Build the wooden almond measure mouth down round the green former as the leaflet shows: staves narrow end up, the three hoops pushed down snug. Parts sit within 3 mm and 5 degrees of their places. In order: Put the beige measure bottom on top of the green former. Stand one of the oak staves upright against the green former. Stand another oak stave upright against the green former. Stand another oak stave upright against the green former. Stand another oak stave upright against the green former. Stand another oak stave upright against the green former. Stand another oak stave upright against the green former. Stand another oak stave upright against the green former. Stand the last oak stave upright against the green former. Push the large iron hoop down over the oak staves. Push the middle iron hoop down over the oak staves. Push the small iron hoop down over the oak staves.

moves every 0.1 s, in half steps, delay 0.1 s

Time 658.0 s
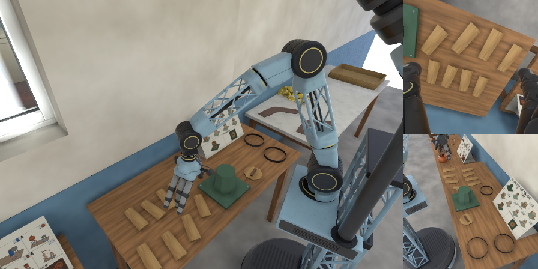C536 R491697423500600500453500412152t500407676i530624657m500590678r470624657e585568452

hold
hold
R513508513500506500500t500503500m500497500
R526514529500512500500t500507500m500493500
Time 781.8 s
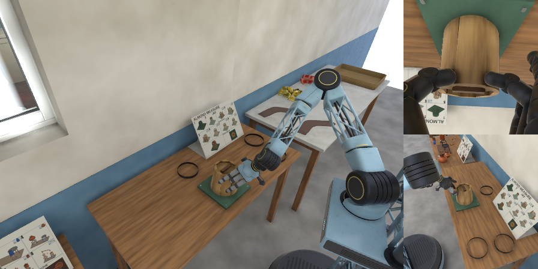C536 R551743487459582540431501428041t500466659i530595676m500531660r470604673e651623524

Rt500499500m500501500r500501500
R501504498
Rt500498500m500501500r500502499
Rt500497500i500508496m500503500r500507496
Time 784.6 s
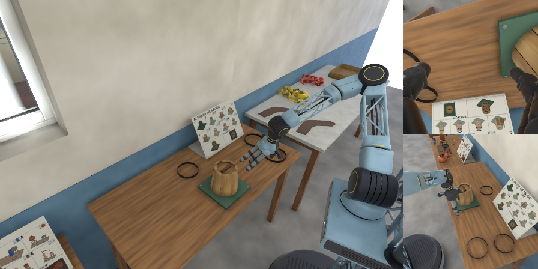C536 R592737518490598518410499456134t500420676i530619662m500578679r470625657e699614517

R571532607478530491500t500490500m500511499e556546508
R569534608477530493500t500494501m500507500e546550512
R567536607479530494500t500495500e539554515
R565540607479530494500t500497499e534558517
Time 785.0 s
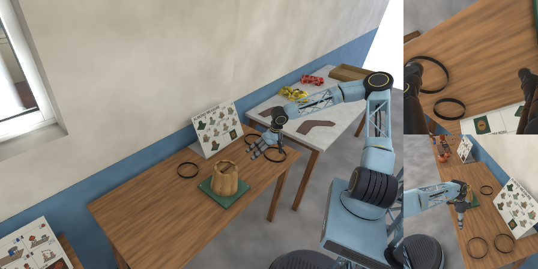C536 R606743540497600503403498475152t500410676i530619662m500591678r470625657e711624519

R563540606479530496500t500498499e529564519
R562542605479530498500e525562517
R562540600480530499500e521562517
R561542593479530501500e516564517
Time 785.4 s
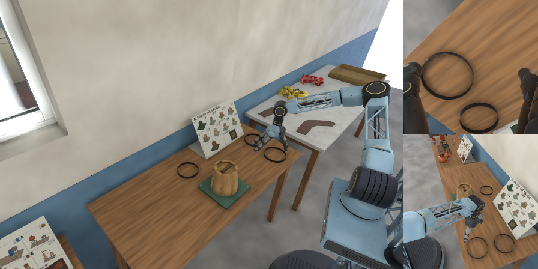C536 R619750561498599488400498496152t500408676i530619662m500591678r470625657e717637523

R554540583479530501500e512562517
R548538569479528501500e505558516
R535536551481524502500
R524534532485522504500
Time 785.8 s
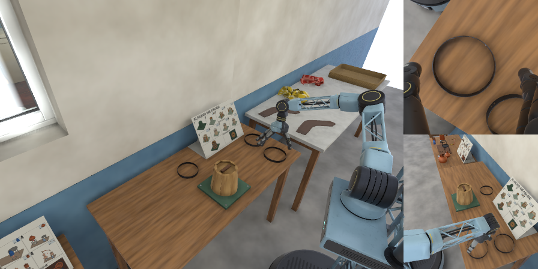C536 R629758576493596473401498517152t500408676i530619662m500591678r470625657e720651527

R513526518489516504500
R505512507495508502500
hold
hold
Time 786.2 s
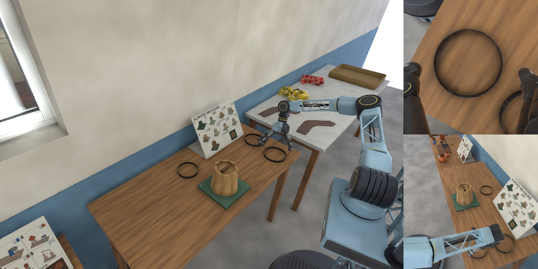C536 R631762580489594467403497526152t500408676i530619662m500591678r470625657e720658529

R500502500
R500508500
R500530496
R499552493e500524504
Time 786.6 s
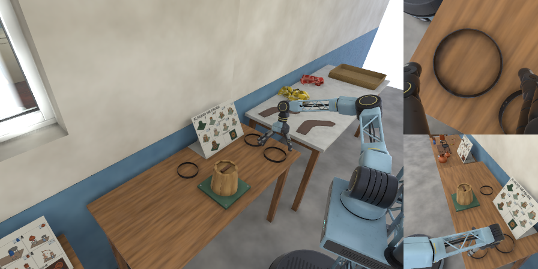C536 R631762580489594468403497526152t500408676i530619662m500591678r470625657e720658529

R499562493e502534505
R499556497e499532506
R500542500
R500532500t500502500m500498500
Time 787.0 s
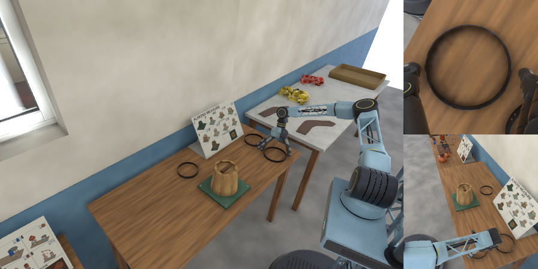C536 R631773579489594467403497526152t500408676i530619662m500591678r470625657e720664530

R500522500t500506500m500495500
R500514500m500492500
Rt500502501m500493500
Rt500506503i500505496m500497502r500498501
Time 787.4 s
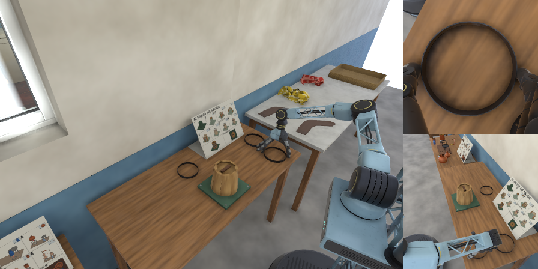C536 R631776579490594467403499526152t500408674i530619662m500585678r470625657e718666531

Rt500512504i500502499m500490503r500494505
Rt500514504i500496503m500487504r500493506
Ri500492506r500492506
Ri500492506r500492506
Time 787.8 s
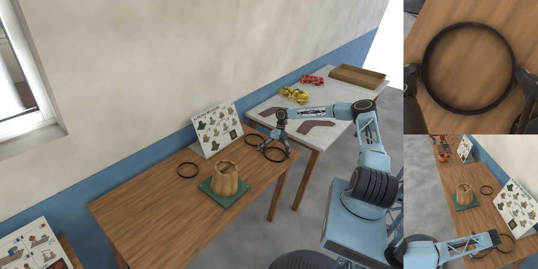C536 R631776579490594467403498526150t500410675i530618663m500584679r470619662e718666531

Ri500492506r500492506
Ri500492505r500492505
Ri500493505r500492505
R498504499i500495503r500492505
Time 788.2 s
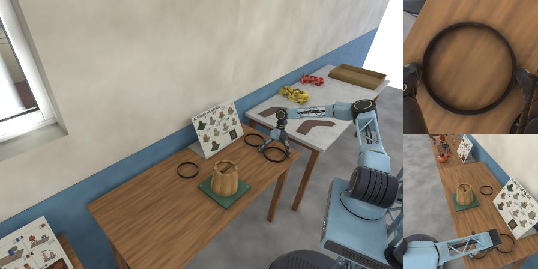C536 R631776579490594467403499526150t500410675i530608670m500584679r470608669e718666531

R498496499i500496502r500492505
R494482495501502503500i500499500r500492505
R487464489i500498501e508476493
R471446477499504502500t500509503i500496502r500496502e504464491
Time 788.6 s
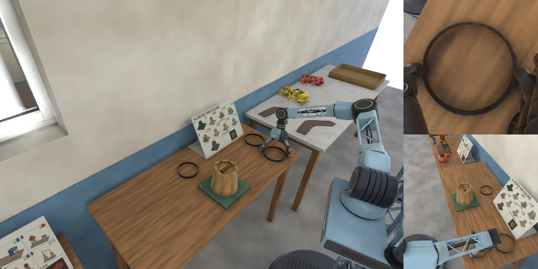C536 R631774578489594468404498527149t500412676i530604672m500584679r470600674e719665530

R451438460500506500500e497454492
R431434445500508500500e487446494
R419434435500506500500i500497501m500486504r500499500e479446496
R412436429499506502500e472446497
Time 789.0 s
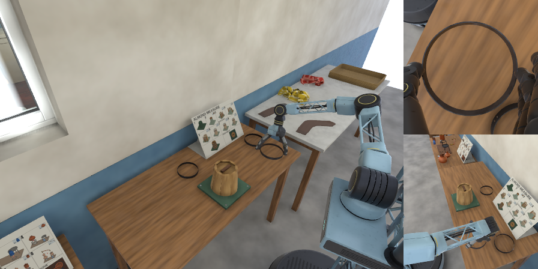C536 R620761570487594469405497531149t500412676i530600674m500584679r470597676e718657529

R409436427499506502500i500497501m500486503r500498500e465444498
R410438426497506501500i500497501r500498501e462448499
R409438427497506501500e458452499
R409442427499506502500e453454499
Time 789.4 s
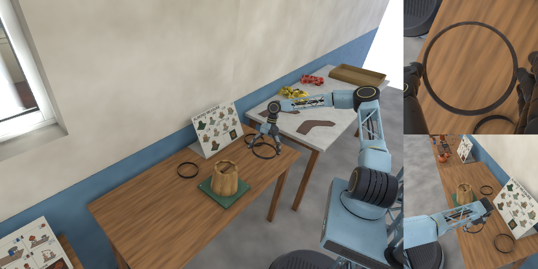C536 R602748555486594469406497535149t500412676i530595676m500585679r470595676e712646529

R407442427499506502500e452456498
R406444424499506502500e446458500
R406450424499506502500e442460500
R404458423500506500500e436462499
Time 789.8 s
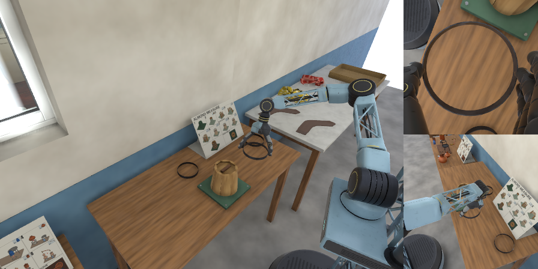C536 R584737540485594470408497539149t500412676i530595676m500585678r470595677e701637529

R401462421500506500500e431466499
R400470419499506502500e425470498
R400478419499506502500e420472498
R403490418499506502500e418478499
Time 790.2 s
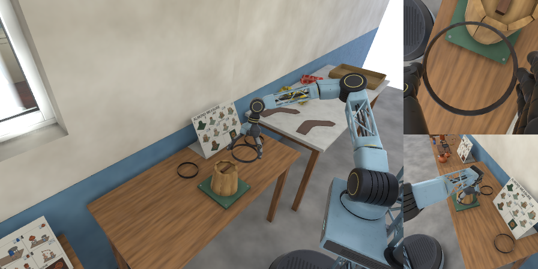C536 R564729524484594471410497543149t500412676i530595676m500585678r470595677e687629528

R402496419499506502500e414484497
R412504427499506502500e420490495
R424510437499506502500e428494495
R439516452499506502500e444496496
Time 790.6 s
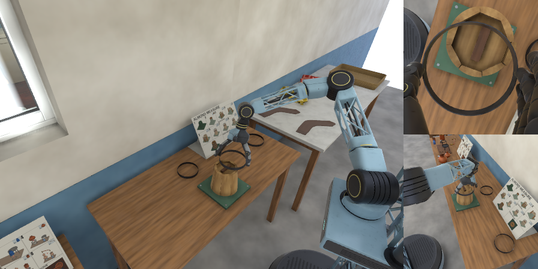C536 R546729508483594471411498546149t500412676i530595676m500585678r470595677e669626528

R455520464499506502500e456500498
R473520478501506503500e474502498
R489510490
R499504497
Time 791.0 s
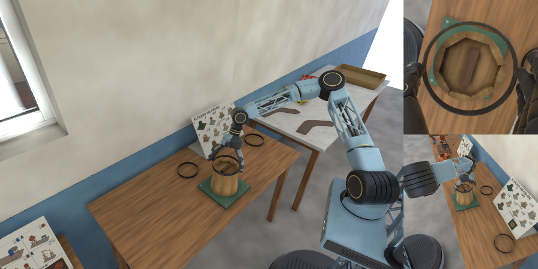C536 R537732501481594472413497550149t500412676i530595676m500585678r470595677e659626527

R502500501500500500500
hold
hold
R501518498498500499500
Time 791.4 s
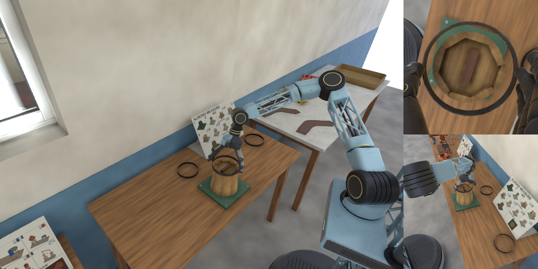C536 R537732501481594472413497550149t500412676i530595676m500585678r470595677e659626527

R504534497496500498500
R504546497493500501500
R502546501488500505500
R503544504479500512500e535582538
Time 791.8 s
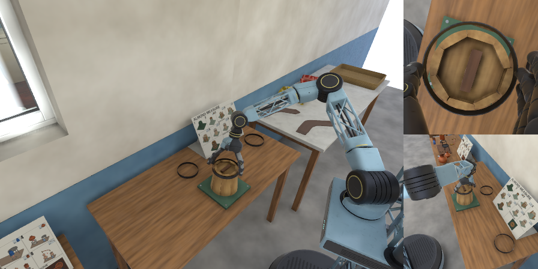C536 R538738501481593469413499550149t500412676i530595676m500585678r470595677e658630529

R504544506471500517500t500508502m500485504e554610545
R505540507465500521500e563616540
R504538504462502521500e553602529
R503542504462502521500e543594522
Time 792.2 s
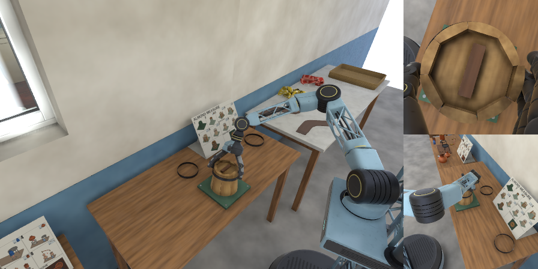C536 R538746502471582451413499550149t500412676i530595676m500585679r470595677e667649537

R503546504462500521500e534590517
R504552504464500522500e531596513
R503554504465502521500e524602510
R502556501469502518500e518598509
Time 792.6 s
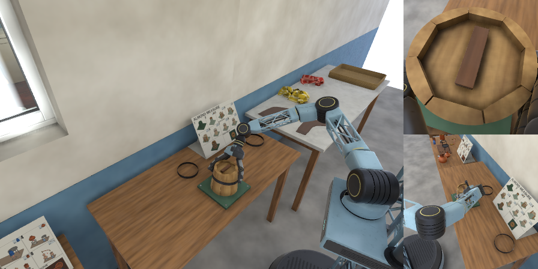C536 R538755502460562433414499550149t500412675i530595676m500584679r470595677e673667540

R502552501475500514500
R500542500484500510500
R502530501490500506500t500507502m500484504
R503518499m500485504
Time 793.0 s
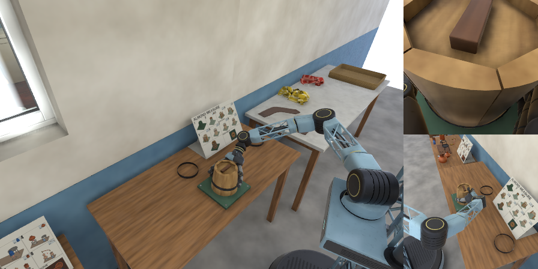C536 R538763502455547424414500551148t500413676i530595676m500584679r470595677e676686541

hold
hold
hold
R499504497510500489500t500505501m500487503
R497504496518500482500t500504501m500489503
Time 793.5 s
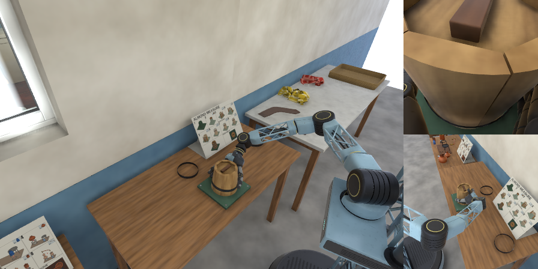C536 R538765502455546424414499551148t500413676i530595676m500585679r470595677e677689541

R497506496517500484500t500503501i500502499m500490503r500502499
R501510498i500504498m500492502r500504498
R501512498i500506497m500493502r500506497
R501512498t500503501i500506497r500507496
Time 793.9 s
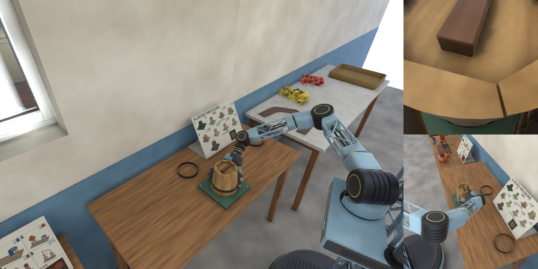C536 R538766502459556428414502551149t500412675i530597675m500585679r470596676e672679541

Ri500506497m500493502r500507496
R503506499i500505497m500494502r500506496
Ri500504498r500505497
Ri500504498r500504498
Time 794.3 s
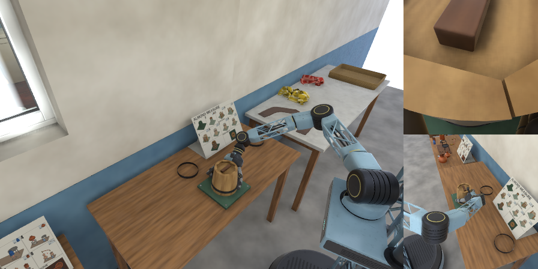C536 R538767502459556428414502551149t500413675i530605671m500585678r470604672e672680541

Rr500503498
hold
Ri500501499r500502499
R501504498
R501506498
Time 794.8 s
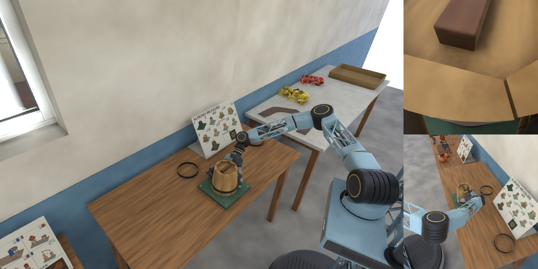C536 R538767502459556428414502551150t500412675i530609669m500586678r470609668e672680541

R501508498
hold
hold
hold
Rt500501501m500497501
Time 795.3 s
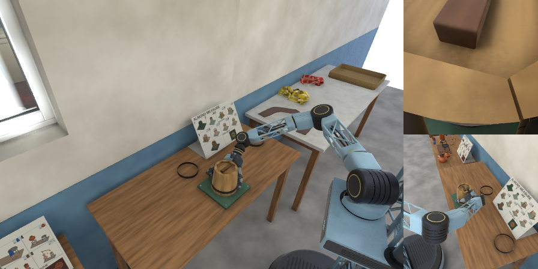C536 R538768502459557429414502551151t500412675i530610668m500587678r470610668e672680541

Rt500500499m500499500
R500504500t500499500m500501500
hold
Rt500498501m500501501
hold
Rt500498500m500502500
hold
Rt500499500
hold
R502502501t500500501
R503500504
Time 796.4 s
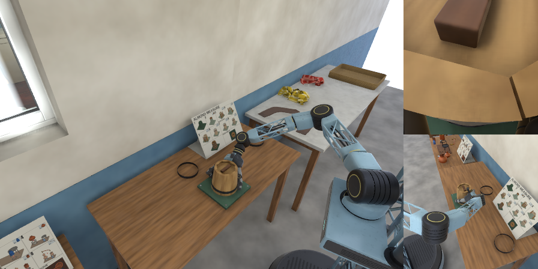C536 R538768502459557428414502551152t500407675i530610668m500590678r470610668e672680541

R506496510t500502501
R508488520t500502501
R517476533
R527462549i500507495r500507495e528476498
